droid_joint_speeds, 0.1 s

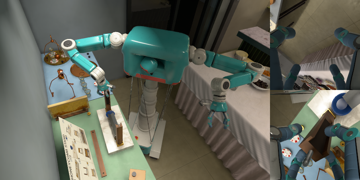R joints 51 76 -62 133 93 -82 119, 273 -278 250, -24 11 -96, 57 -79 -23, 56, tips 0 -35 123, 29 0 123, 0 34 123, -31 0 123. L joints 25 89 -17 133 -118 84 -92, 418 431 382, 53 22 -82, -64 -54 -55, 82, tips 0 48 123, 48 0 123, 0 -47 123, -48 0 123. Torso joints 494. Base. Camera 1057 110 1160, -68 -16 -71, -27 96 4

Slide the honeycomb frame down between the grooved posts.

[0.00, 0.00, 0.00, 0.00, 0.00, 0.00, 0.00, 0.55, 0.000, 0.000, 0.000, 0.000, 0.000, 0.000, 0.000, 0.000, 0.000, 0.000, 0.000, 0.000, 0.00, 0.00, 0.00, 0.00, 0.00, 0.00, 0.00, 0.35, 0.000, 0.000, 0.000, 0.000, 0.000, 0.000, 0.000, 0.000, 0.000, 0.000, 0.000, 0.000, 0.000, 0.000, 0.000, 0.00]
